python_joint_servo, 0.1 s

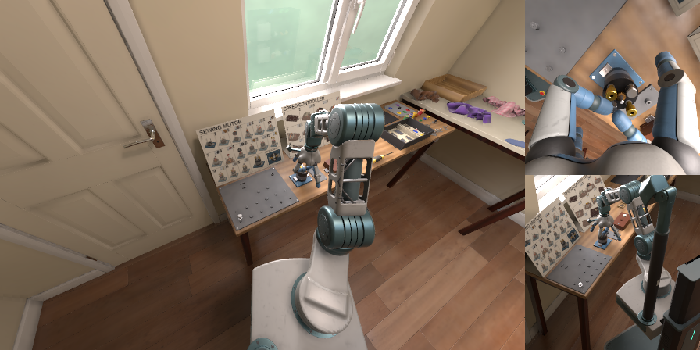R joints 22 -23 28 106 4 46 62, 603 -65 822, 1 -4 -100, 45 -89 4, 6, tips 0 -12 128, 98 0 155, 0 12 128, -101 0 155. Torso joints 530. Base. Head -1 50. Camera 17 162 1497, 64 -1 -77, -1 -100 0
arm.servo_j([0.376, -0.406, 0.490, 1.848, 0.062, 0.796, 1.090])
arm.gripper.move(0.006)
arm.move_thumb(0.000, -0.012, 0.128)
arm.move_index(0.098, 0.000, 0.155)
arm.move_middle(0.000, 0.012, 0.128)
arm.move_ring(-0.101, 0.000, 0.155)
torso.move(0.530)
base.move(0.000, 0.000, 0.000)
head.move(-0.011, 0.874)

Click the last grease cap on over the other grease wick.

arm.servo_j([0.376, -0.405, 0.501, 1.849, 0.061, 0.784, 1.090])
arm.gripper.move(0.000)
arm.move_thumb(0.000, -0.007, 0.124)
arm.move_middle(0.000, 0.003, 0.120)
arm.move_ring(-0.100, 0.000, 0.155)
